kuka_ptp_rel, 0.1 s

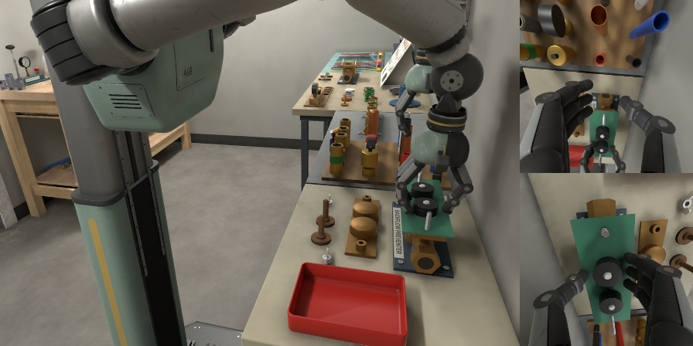R joints 108 4 -124 75 -63 28 -17, 585 -28 98, -6 1 -100, -100 0 6, 55, tips 0 -36 145, 23 33 146, 0 37 147, -23 33 146. L joints 120 28 -128 92 -66 26 -29, 580 209 166, -1 0 -100, 100 0 -1, 40, tips 0 29 145, 23 -28 146, 0 -28 146, -23 -28 146. Torso joints 763. Base. Camera 483 -725 468, -28 86 -42, 96 28 -5

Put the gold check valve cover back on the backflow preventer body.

R: GRIP(60.4)
R: SET_ring({ring_x 0.0, ring_y 0.9, ring_z -0.7})
L: GRIP(39.6)
